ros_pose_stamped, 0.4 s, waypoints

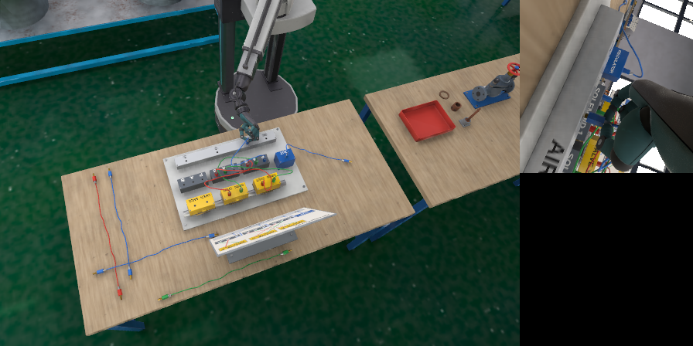R 650 -352 879, 74 -58 -34, 64 77 8, 0, tips 16 39 104, 21 56 104, 7 32 70, -8 29 64, -17 31 57. Base. Camera 1405 -710 2276, -38 23 -90, 35 93 9
pose: {position: {x: 0.6503, y: -0.3518, z: 0.8786}, orientation: {x: 0.299, y: 0.761, z: -0.163, w: 0.552}}
gripper: {position: 0.0000}
thumb: {thumb_x: 0.0161, thumb_y: 0.0387, thumb_z: 0.1039}
index: {index_x: 0.0213, index_y: 0.0560, index_z: 0.1036}
middle: {middle_x: 0.0069, middle_y: 0.0325, middle_z: 0.0704}
ring: {ring_x: -0.0079, ring_y: 0.0289, ring_z: 0.0642}
little: {little_x: -0.0173, little_y: 0.0309, little_z: 0.0569}
base: {forward: 0.0000, left: 0.0000, turn_left: 0.000}

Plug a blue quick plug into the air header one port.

pose: {position: {x: 0.6510, y: -0.3528, z: 0.8703}, orientation: {x: 0.299, y: 0.761, z: -0.165, w: 0.552}}
thumb: {thumb_x: 0.0188, thumb_y: 0.0481, thumb_z: 0.0988}
index: {index_x: 0.0212, index_y: 0.0470, index_z: 0.0984}
middle: {middle_x: 0.0068, middle_y: 0.0325, middle_z: 0.0711}
ring: {ring_x: -0.0080, ring_y: 0.0290, ring_z: 0.0644}
little: {little_x: -0.0167, little_y: 0.0313, little_z: 0.0574}
base: {forward: -0.0001, left: 0.0005, turn_left: 0.000}
